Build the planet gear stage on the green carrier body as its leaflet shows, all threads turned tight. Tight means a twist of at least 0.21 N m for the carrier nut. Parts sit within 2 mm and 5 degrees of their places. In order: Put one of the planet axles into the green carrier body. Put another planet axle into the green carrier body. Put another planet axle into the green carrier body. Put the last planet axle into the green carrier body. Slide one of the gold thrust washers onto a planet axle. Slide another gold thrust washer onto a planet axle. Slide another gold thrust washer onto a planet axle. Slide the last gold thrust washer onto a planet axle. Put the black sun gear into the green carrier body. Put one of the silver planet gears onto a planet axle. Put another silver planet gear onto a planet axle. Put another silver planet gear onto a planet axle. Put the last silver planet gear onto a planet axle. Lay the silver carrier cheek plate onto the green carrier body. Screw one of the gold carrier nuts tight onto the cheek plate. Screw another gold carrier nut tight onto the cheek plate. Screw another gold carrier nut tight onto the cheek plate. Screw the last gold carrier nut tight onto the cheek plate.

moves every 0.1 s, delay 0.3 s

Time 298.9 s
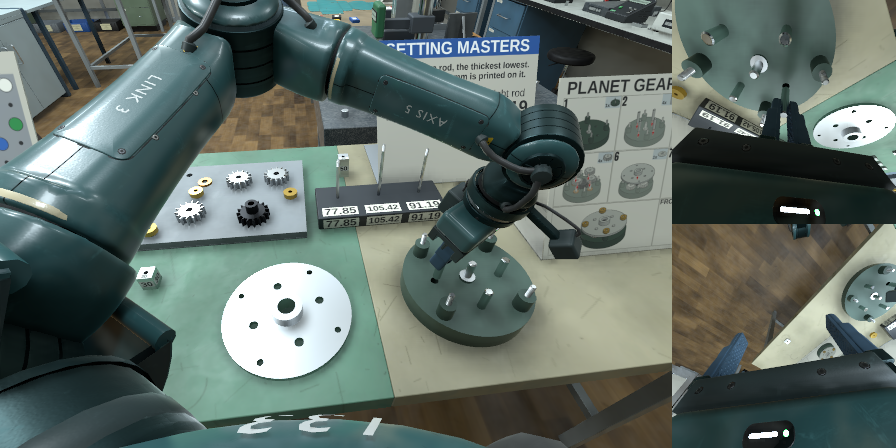C543 R609530269500600500414500550110e609487194 L540592326485597519422500437010e477520334 E530543

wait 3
L500501500
L499503501499500500500
L499505501
L499505501
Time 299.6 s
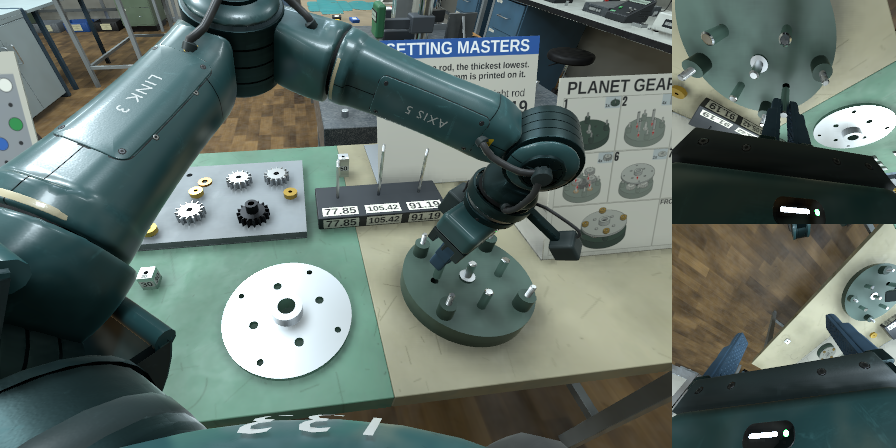C543 R609530269500600500414500550110e609487194 L540592326485597520422501437010e478520334 E530543

L500505500
L500504500
L500504500
L500505500
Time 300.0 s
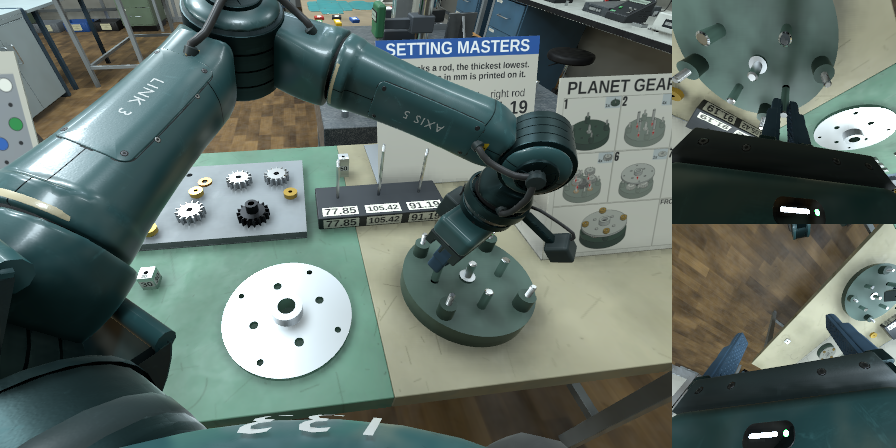C543 R609530269500600500414500550110e609487194 L540594327485597519422500437010e477521334 E530543

L500506500
L500505500
L500504500
L500505500
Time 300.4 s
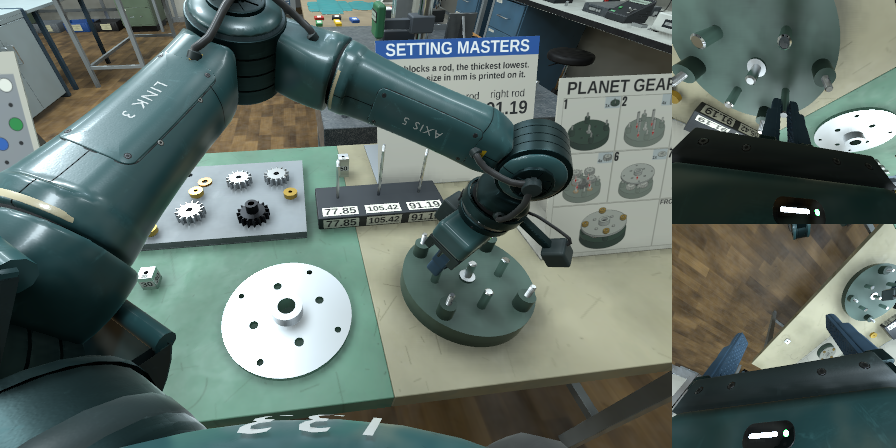C543 R609530269500600500414500550110e609487194 L540596327485597519422500437010e478522334 E530543

L500505500
L500505500
L500503500
hold
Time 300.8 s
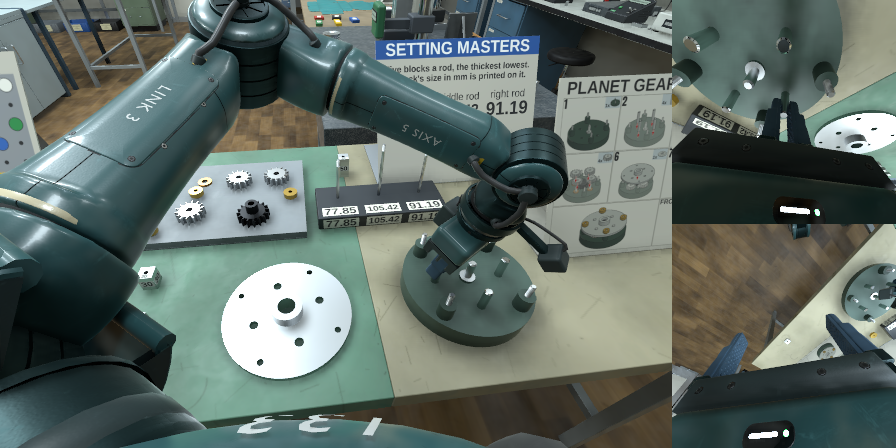C543 R609530269500600500414500550110e609487194 L540598327485597519422500437010e478523334 E530543

L500501500
hold
hold
L500501500500500500511
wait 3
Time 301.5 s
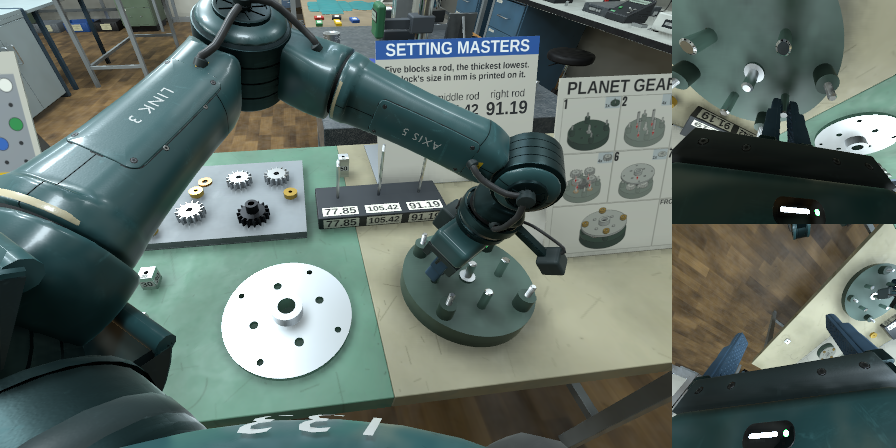C543 R609530269500600500414500550110e609487194 L540599327485597519422500437010e478524334 E530543

L500492500
L500476500
L491467504499500499500
L477469510499501499500
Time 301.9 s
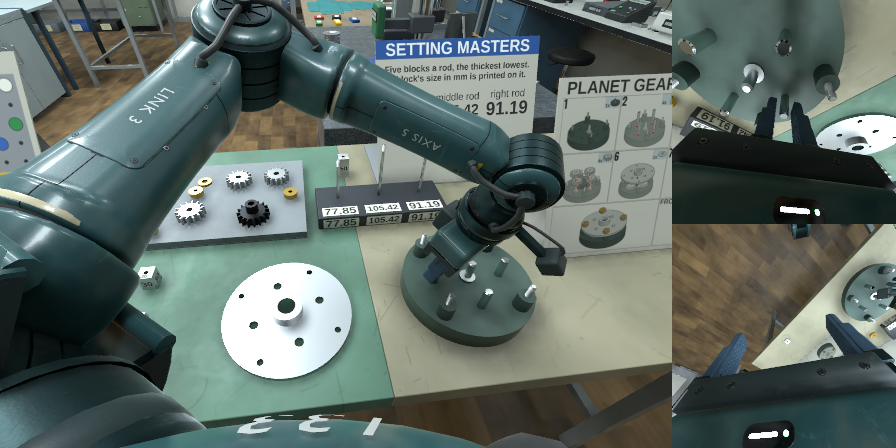C543 R609530269500600500414500550110e609487194 L540599327485597519422500437021e478524334 E530543

L462479516498501499500e455487506
L453490520498501498500e445494506
L448497522497501498522e439501504
L446500523497501499500
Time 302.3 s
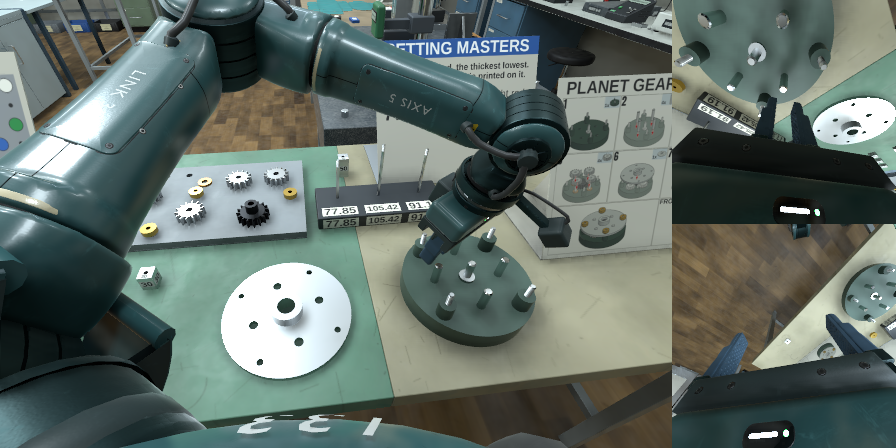C543 R609530269500600500414500550110e609487194 L535588329486597519422501438021e471519335 E530543

L446500523497501499500
L447500523497501498500
L447501525497501498500
L448501526498501499500
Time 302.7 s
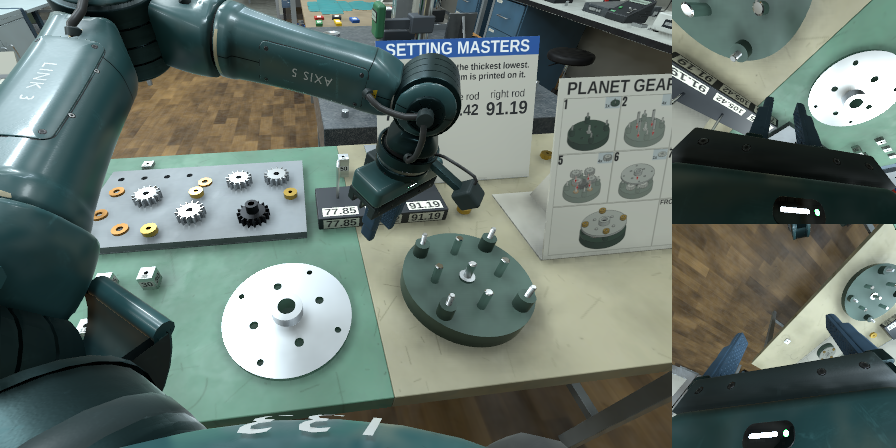C543 R609530269500600500414500550110e609487194 L514585338489598515421501439034e446518336 E530543

L449501527498501499500e454511480
L450500529497501499500
L451500531497501499500
L452500532497501499500
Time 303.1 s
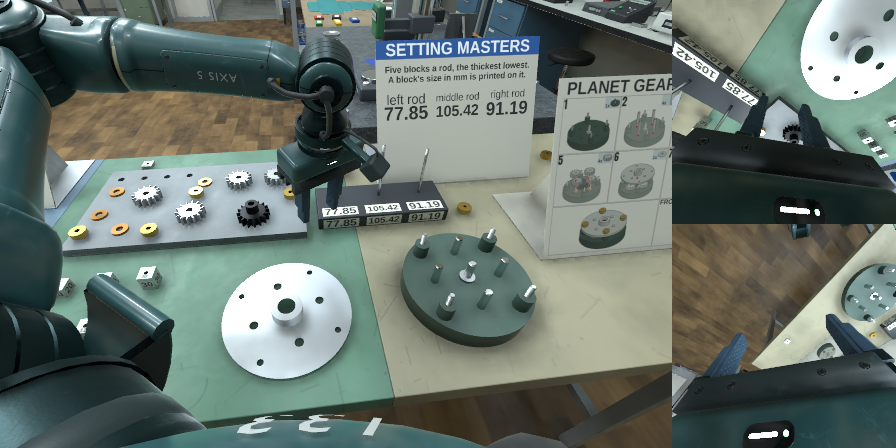C543 R609530269500600500414500550110e609487194 L492585348493599512420501440043e421524331 E530543

L453500533498501498500
L453500535498501498500
L454501536498501499500
L455501537497501499500
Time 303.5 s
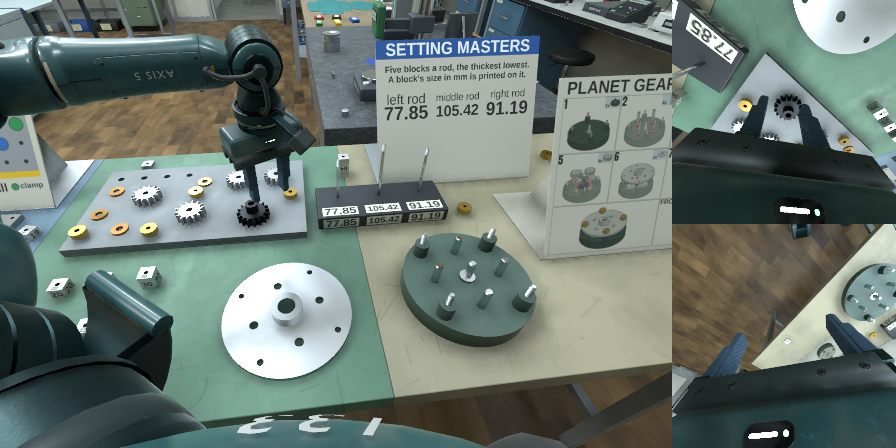C543 R609530269500600500414500550110e609487194 L470585361495600508419501442043e406530322 E530543

L456501537497501498500e502498502
L457501538498501498500
L460503536498502498500
L464508532
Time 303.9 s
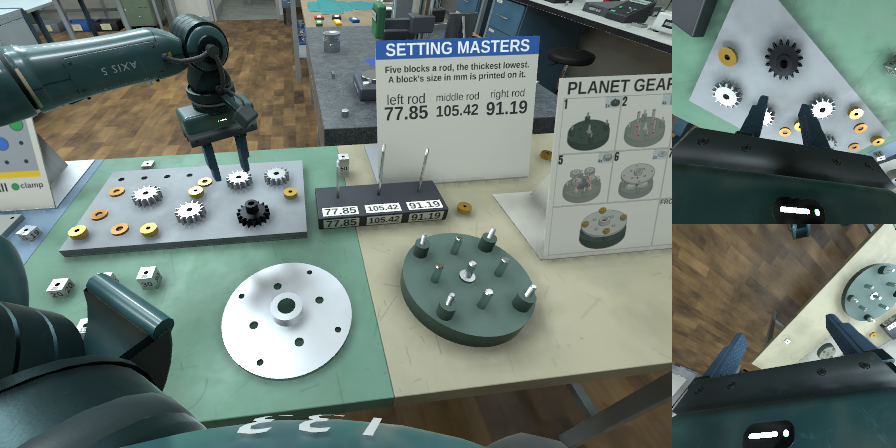C543 R609530269500600500414500550110e609487194 L450586377498600504418501443043e401533318 E530543

L473513524499501500500
L483518516
L492517509
L497509504
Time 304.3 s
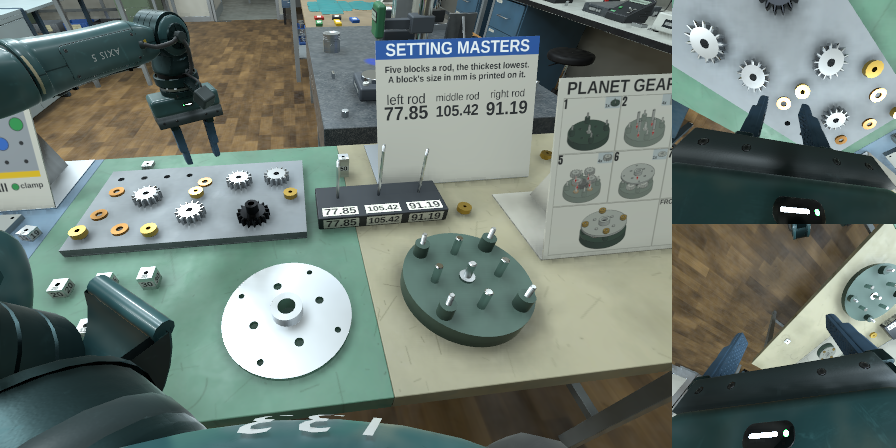C543 R609530269500600500414500550110e609487194 L433587391501600500417501444043e404532321 E530543

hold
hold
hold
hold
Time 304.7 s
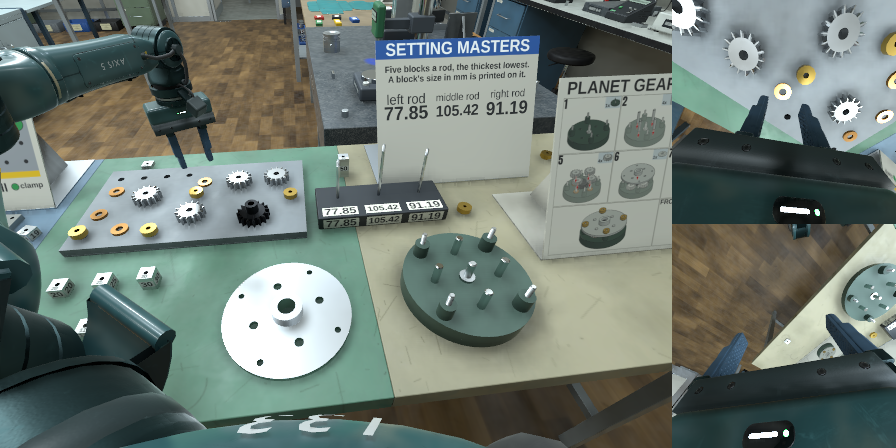C543 R609530269500600500414500550110e609487194 L427593396501600499417501445043e407534324 E530543

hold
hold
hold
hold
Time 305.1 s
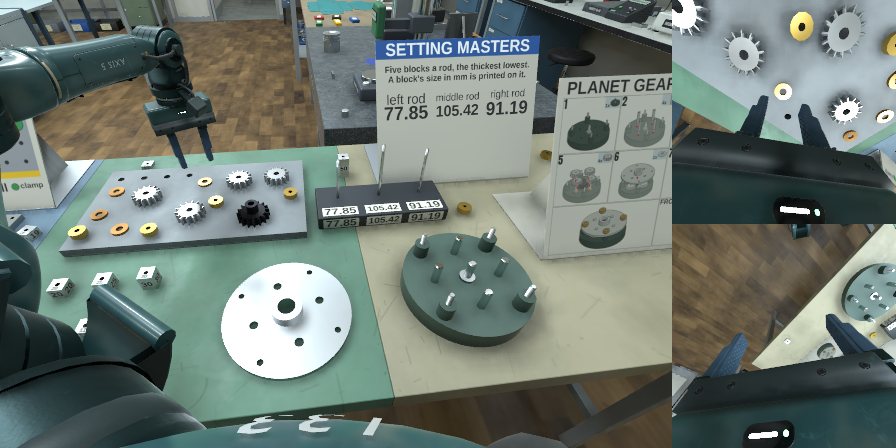C543 R609530269500600500414500550110e609487194 L428593396501600500417501445043e407534324 E530543

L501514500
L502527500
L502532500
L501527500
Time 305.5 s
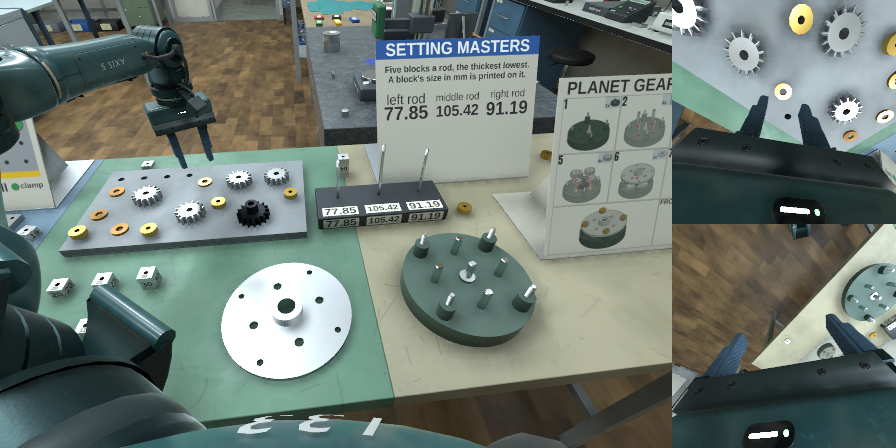C543 R609530269500600500414500550110e609487194 L428593396501600500417501445043e407534324 E530543

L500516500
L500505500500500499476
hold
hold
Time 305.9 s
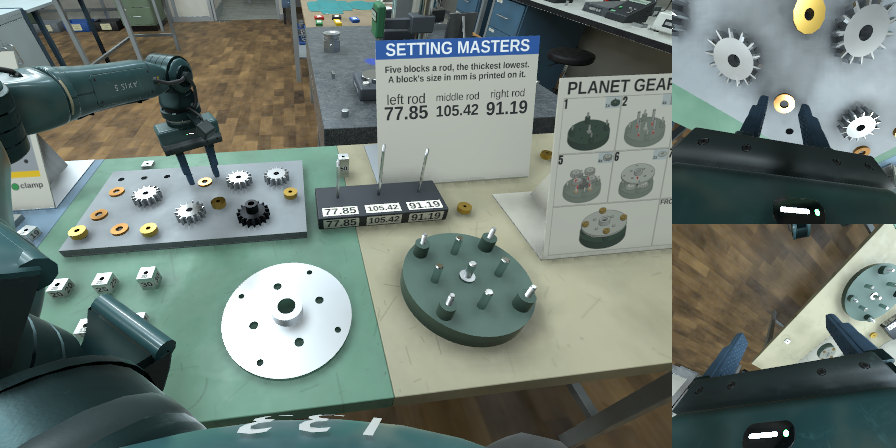C543 R609530269500600500414500550110e609487194 L428605396501600499417500445043e408537325 E530543

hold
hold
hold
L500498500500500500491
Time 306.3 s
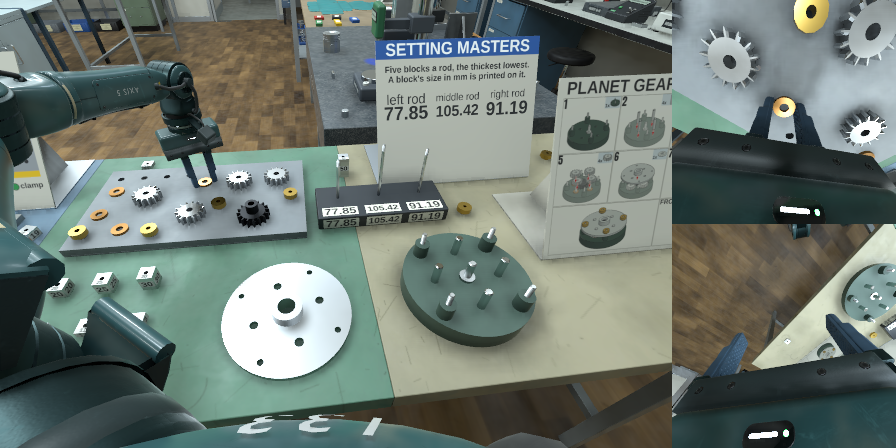C543 R609530269500600500414500550110e609487194 L428606396502600499417501445027e408537325 E530543

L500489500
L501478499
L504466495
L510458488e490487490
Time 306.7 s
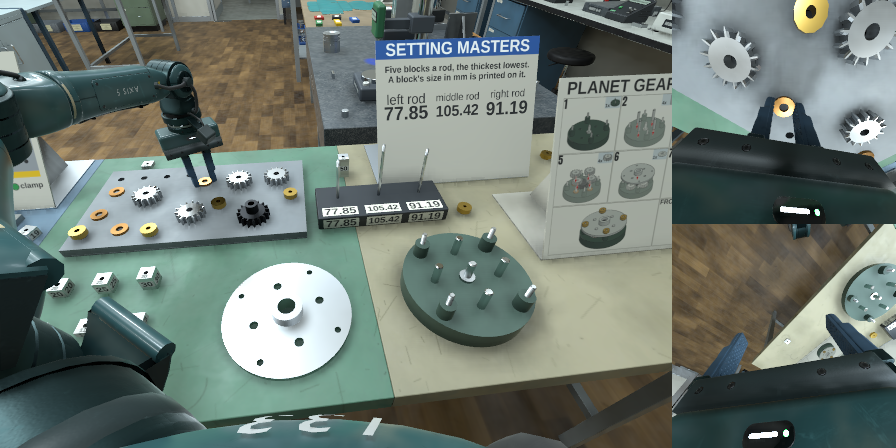C543 R609530269500600500414500550110e609487194 L428606396502600499417501445027e408537325 E530543

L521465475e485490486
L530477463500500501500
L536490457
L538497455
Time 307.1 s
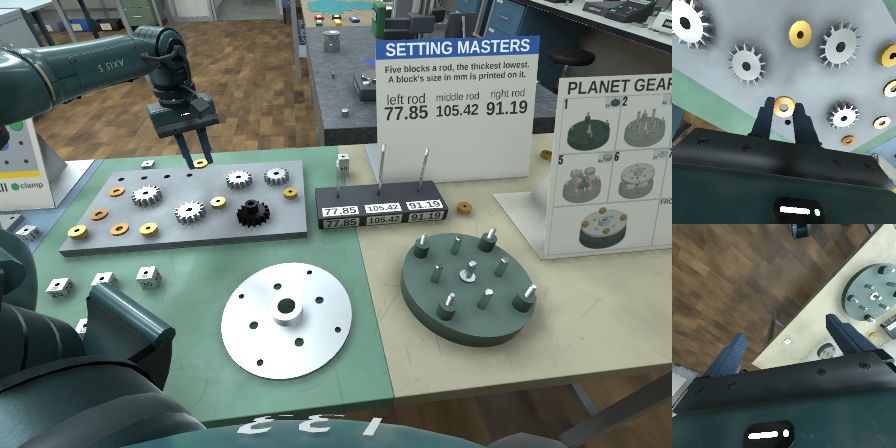C543 R609530269500600500414500550110e609487194 L431591392502600500417502445027e405534322 E530543

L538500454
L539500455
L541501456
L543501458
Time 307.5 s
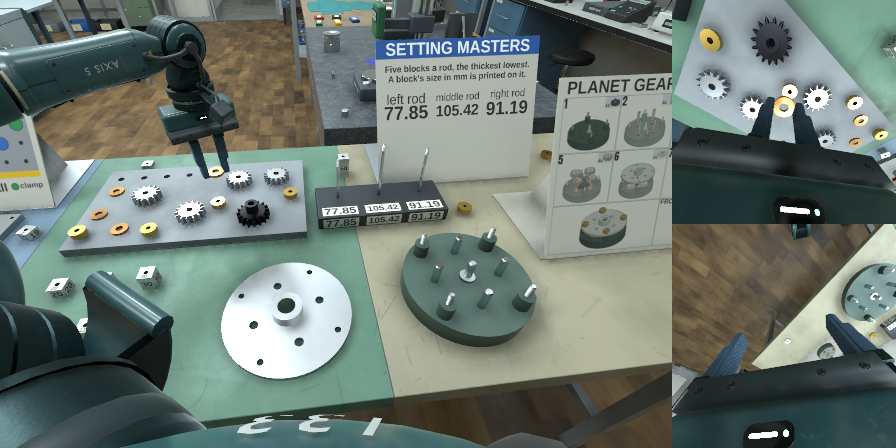C543 R609530269500600500414500550110e609487194 L447587374501600500417501445027e399534316 E530543

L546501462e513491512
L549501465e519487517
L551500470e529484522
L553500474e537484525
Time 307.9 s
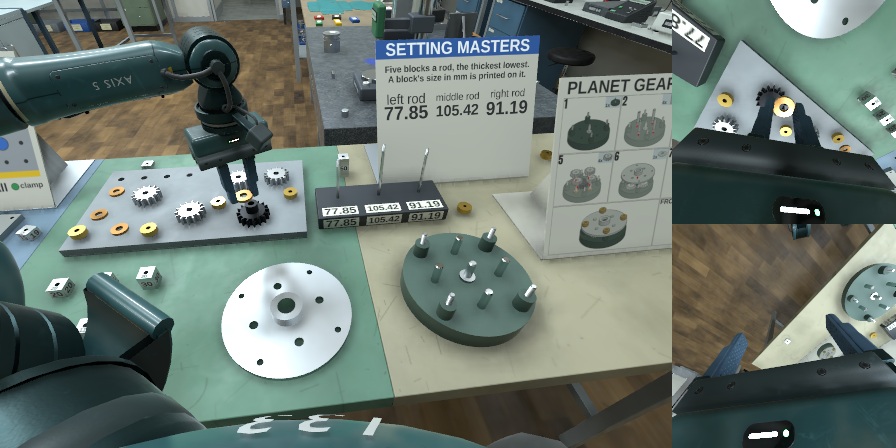C543 R609530269500600500414500550110e609487194 L464586356501600500417501445027e399534316 E530543

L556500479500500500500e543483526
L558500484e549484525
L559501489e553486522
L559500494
